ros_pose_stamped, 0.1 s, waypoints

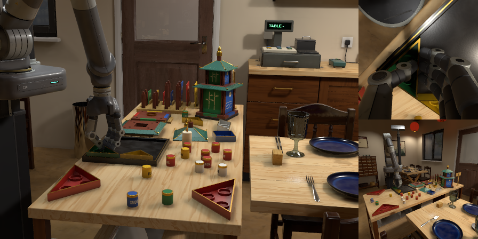R 382 116 39, 1 1 -100, 33 94 2, 0, tips 0 -13 175, 30 10 178, 0 10 178, -30 10 178. Base. Camera 1417 -949 515, -54 80 -25, 83 56 2
pose: {position: {x: 0.3820, y: 0.1157, z: 0.0390}, orientation: {x: 0.168, y: 0.986, z: 0.008, w: 0.004}}
gripper: {position: 0.0000}
thumb: {thumb_x: 0.0000, thumb_y: -0.0130, thumb_z: 0.1753}
index: {index_x: 0.0303, index_y: 0.0101, index_z: 0.1777}
middle: {middle_x: 0.0000, middle_y: 0.0103, middle_z: 0.1778}
ring: {ring_x: -0.0303, ring_y: 0.0105, ring_z: 0.1779}
base: {forward: 0.0000, left: 0.0000, turn_left: 0.000}

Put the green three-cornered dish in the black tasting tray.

pose: {position: {x: 0.3821, y: 0.1156, z: 0.0398}, orientation: {x: 0.168, y: 0.986, z: 0.007, w: 0.004}}
gripper: {position: 0.0099}
thumb: {thumb_x: 0.0000, thumb_y: -0.0197, thumb_z: 0.1753}
index: {index_x: 0.0303, index_y: 0.0169, index_z: 0.1777}
middle: {middle_x: 0.0000, middle_y: 0.0170, middle_z: 0.1778}
ring: {ring_x: -0.0303, ring_y: 0.0172, ring_z: 0.1779}
base: {forward: 0.0005, left: 0.0000, turn_left: 0.000}
